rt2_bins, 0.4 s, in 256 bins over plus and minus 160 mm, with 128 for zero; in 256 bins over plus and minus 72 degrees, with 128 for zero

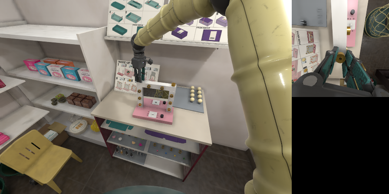R 814 83 287, -1 1 -100, -88 47 1, 23. Base. Camera 136 5 676, 78 4 -63, 5 -100 0

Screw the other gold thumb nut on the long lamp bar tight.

0 128 128 128 128 128 158 169 128 128 128
